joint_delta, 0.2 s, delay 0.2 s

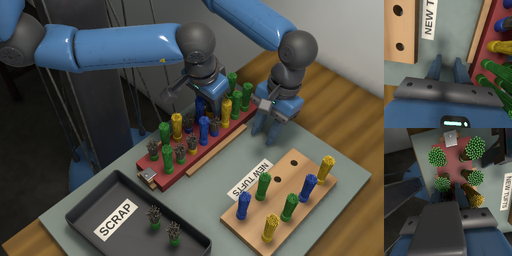R joints -48 -3 99 10 -85 -44, 303 88 875, -1 25 -97, 100 3 0, 33. L joints -3 -2 90 14 -87 95, 424 141 835, 1 -24 -97, -100 -4 0, 32. Torso joints 800. Base. Camera 717 -353 1549, -46 42 -78, 68 74 0

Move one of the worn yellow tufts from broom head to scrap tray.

R502503500501495499467 L499504478500517497499 B500500500
